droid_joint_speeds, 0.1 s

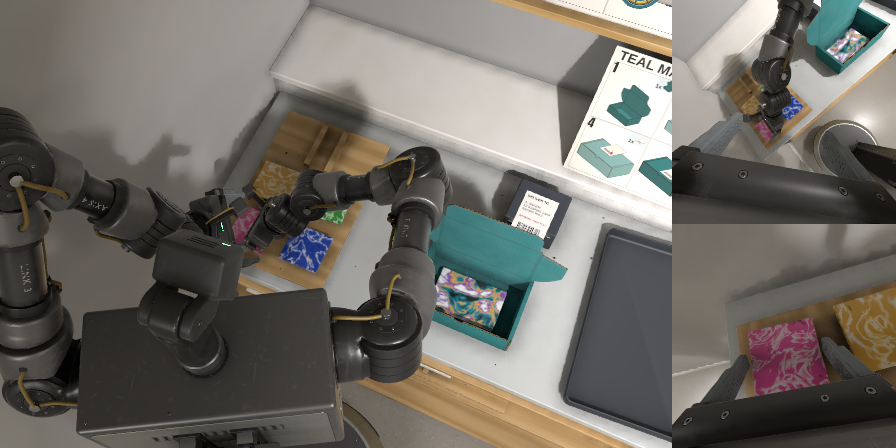R joints 69 21 -108 99 -30 -30 -88, 503 -2 43, 31 48 -82, 84 -54 0, 100. L joints 154 -7 -120 143 -22 -18 -35, 338 -33 380, 38 -42 -82, -92 -13 -36, 110. Torso joints 873. Base. Camera -246 -210 1574, 43 1 -90, -9 -99 -5

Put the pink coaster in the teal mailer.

[0.00, 0.00, 0.00, 0.00, 0.00, 0.00, 0.00, 0.20, 0.00, 0.00, 0.00, 0.00, 0.00, 0.00, 0.00, 0.00, 0.000, 0.000, 0.000, 0.00]
